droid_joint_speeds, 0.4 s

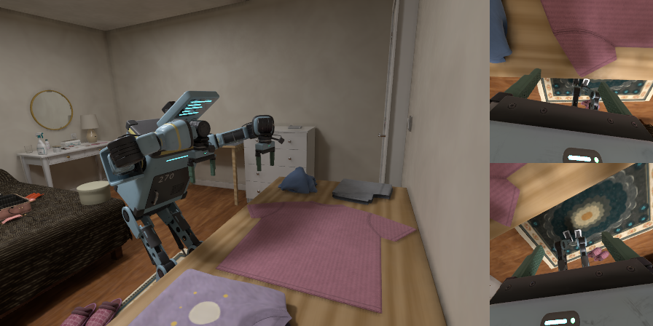R joints 141 28 -85 111 -69 97 -96, 423 -84 1007, 0 0 -100, 0 -100 0, 110. L joints 139 46 -91 96 103 -100 52, 529 252 990, 0 0 -100, 0 -100 0, 110. Torso joints 333. Base. Camera 1260 -866 1333, -59 77 -24, 80 60 -4

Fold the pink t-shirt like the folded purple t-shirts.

[0.00, 0.00, 0.00, 0.00, 0.00, 0.00, 0.00, 0.00, 0.00, 0.00, 0.00, 0.00, 0.00, 0.00, 0.00, 0.00, 0.000, 0.050, -0.111, 0.128]
